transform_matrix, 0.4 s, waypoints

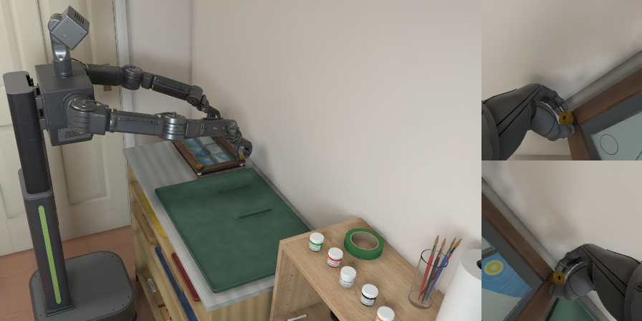R 727 -154 897, 0 0 -100, 99 16 0, 23, tips 12 21 105, 20 56 106, 5 57 105, -8 34 55, -18 33 50. L 724 156 898, 0 0 -100, -99 -16 0, 24, tips 13 -21 105, 20 -57 105, 5 -57 105, -9 -34 55, -18 -33 50. Base. Camera -142 -1773 2000, 40 75 -52, 90 -44 6
right matrix: -0.161 0.987 0.001 0.727 0.987 0.161 0.002 -0.154 0.001 0.002 -1.000 0.897; gripper: 0.023; thumb: 0.012 0.021 0.105; index: 0.020 0.056 0.106; middle: 0.005 0.057 0.105; ring: -0.008 0.034 0.055; little: -0.018 0.033 0.050
left matrix: 0.162 -0.987 0.003 0.724 -0.987 -0.162 -0.003 0.156 0.004 -0.002 -1.000 0.898; gripper: 0.024; thumb: 0.013 -0.021 0.105; index: 0.020 -0.057 0.105; middle: 0.005 -0.057 0.105; ring: -0.009 -0.034 0.055; little: -0.018 -0.033 0.050
base: 0.000 0.000 0.000

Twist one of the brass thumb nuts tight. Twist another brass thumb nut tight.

right matrix: 0.153 0.988 -0.002 0.726 0.988 -0.153 0.003 -0.155 0.003 -0.003 -1.000 0.897; gripper: 0.002; thumb: 0.016 0.057 0.088; index: 0.017 0.037 0.098; middle: 0.004 0.040 0.098; ring: -0.008 0.034 0.052; little: -0.017 0.033 0.048
left matrix: -0.152 -0.988 -0.001 0.723 -0.988 0.152 -0.003 0.156 0.003 0.000 -1.000 0.898; gripper: 0.003; thumb: 0.015 -0.046 0.096; index: 0.018 -0.046 0.102; middle: 0.005 -0.046 0.101; ring: -0.009 -0.034 0.053; little: -0.017 -0.033 0.048
